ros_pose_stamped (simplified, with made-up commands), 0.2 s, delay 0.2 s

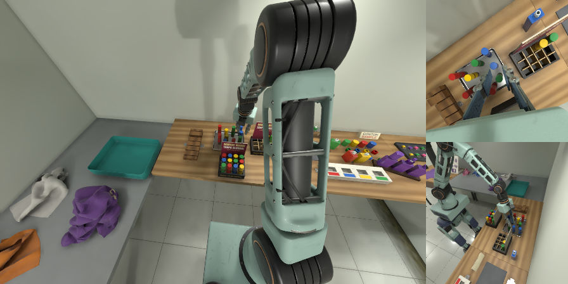R 576 45 126, 30 -9 -95, -28 -96 1, 31. Base. Camera -3 144 680, 65 7 -76, 11 -99 0
pose: {position: {x: 0.5764, y: 0.0449, z: 0.1257}, orientation: {x: 0.977, y: -0.142, z: 0.155, w: 0.026}}
gripper: {position: 0.0308}
base: {forward: 0.0000, left: 0.0000, turn_left: 0.000}

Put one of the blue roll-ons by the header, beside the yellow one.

pose: {position: {x: 0.5778, y: 0.0507, z: 0.1221}, orientation: {x: 0.978, y: -0.135, z: 0.156, w: 0.024}}
